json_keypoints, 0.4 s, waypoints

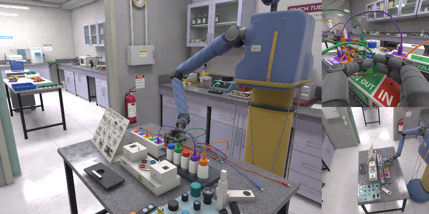R 671 -320 103, 89 45 -5, 45 -89 -4, 2, tips 0 -15 159, 15 5 160, -15 14 161. Base. Camera 1669 499 690, -71 -65 -27, -68 74 -1
{"arm": {"points": [564.2, -374.3, 109.7, 665.8, -309.8, 103.8, 675.9, -329.6, 102.8], "thumb": [0.0, -15.4, 159.1], "index": [15.2, 4.5, 160.2], "middle": [-15.2, 14.3, 161.3]}, "base": [0.0, 0.0, 0.000]}

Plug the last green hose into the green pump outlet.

{"arm": {"points": [567.0, -373.2, 105.9, 669.1, -309.8, 99.8, 678.2, -327.6, 98.9], "thumb": [0.0, -11.0, 157.4], "index": [15.2, 2.2, 159.0], "middle": [-15.2, 9.1, 159.0]}, "base": [-0.1, 0.0, 0.000]}
